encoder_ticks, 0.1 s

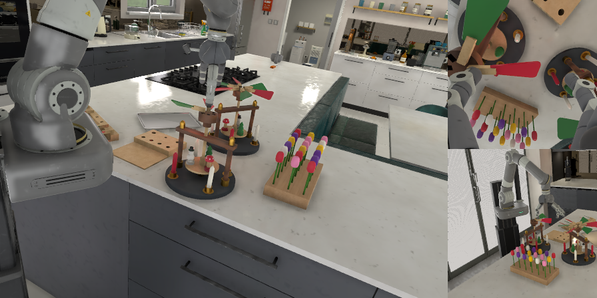R joints -19 19 0 100 -20 72 -59, 557 172 273, 0 -1 -100, 53 85 -1, 127, tips 0 -74 177, 30 125 157, 0 76 178, -30 124 157. Torso joints 879. Base. Camera -23 -698 569, 56 71 -43, 82 -56 14
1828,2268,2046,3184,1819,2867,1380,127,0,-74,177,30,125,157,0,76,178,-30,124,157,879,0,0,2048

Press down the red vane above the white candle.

1839,2244,2051,3194,1838,2861,1362,123,0,-70,178,30,125,157,0,76,178,-30,124,157,879,0,0,2048
